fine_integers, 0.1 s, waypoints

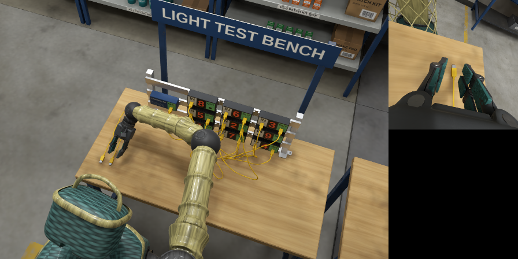R 712 169 904, -56 34 -76, 37 92 14, 36. Base. Camera -191 -265 2591, 54 4 -84, 11 -99 3
71163,16942,90418,-4009,-24241,-3442,3593,0,0,0

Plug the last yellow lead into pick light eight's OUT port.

70428,18792,89012,-2527,-24271,-1715,3593,-1,-1,2
